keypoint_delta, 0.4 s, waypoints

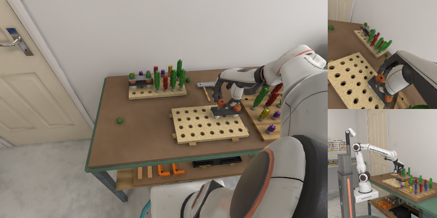R 249 475 452, -3 100 3, -44 -5 90, 26, tips 21 40 177, 34 88 178, 9 87 177, -14 61 79, -31 60 72. Base. Camera 629, 0 76 65, 100 0 0

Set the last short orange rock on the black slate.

R502508508491499512504500484t501513497i499492498m500495498r500500500l501500500 B500500500
